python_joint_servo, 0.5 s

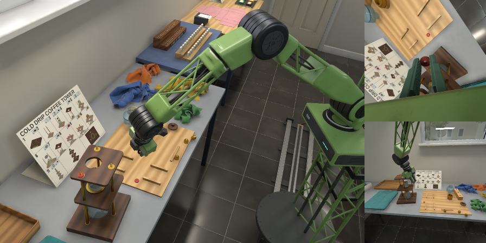R joints -18 55 78 -27 54 -1, 986 214 292, 6 -36 -93, -59 73 -33, 19. Torso joints 816. Base. Camera 974 1120 1189, -12 -77 -63, -99 6 10
arm.servo_j([-0.320, 0.957, 1.363, -0.472, 0.936, -0.023])
arm.gripper.move(0.019)
torso.move(0.816)
base.move(0.000, 0.000, 0.000)

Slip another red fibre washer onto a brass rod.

arm.servo_j([-0.277, 0.912, 1.261, -0.005, 0.970, 0.004])
arm.gripper.move(0.000)
